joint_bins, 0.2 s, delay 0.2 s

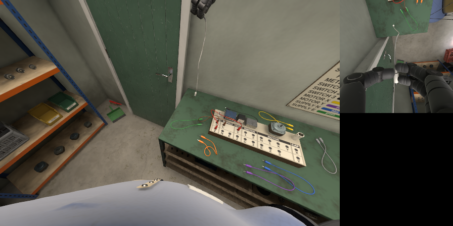R joints 130 27 -102 93 -70 35 10, 791 14 626, 15 34 -93, -91 42 1, 3, tips 0 -15 159, 15 6 161, -15 14 161. Torso joints 785. Base. Camera 133 15 754, 60 12 -79, 19 -98 0

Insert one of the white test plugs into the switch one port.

128 128 128 128 128 128 128 0 128 128 128 128 128 128 128 128 128 128 116 101 128
